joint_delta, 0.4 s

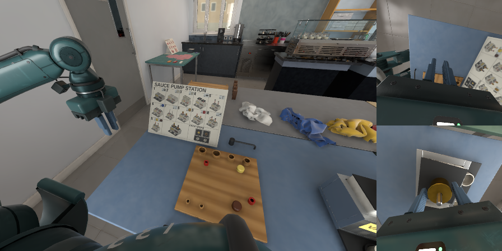R joints 113 77 -116 66 -84 89 55, 420 -614 168, 0 0 -100, -92 -38 -1, 61. L joints 120 83 -98 123 106 -106 -49, 327 352 261, 0 0 -100, 100 -4 0, 17. Torso joints 360. Base. Camera 111 26 519, 74 24 -63, 30 -95 0

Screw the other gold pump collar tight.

R471500536495492508002500 B500500500
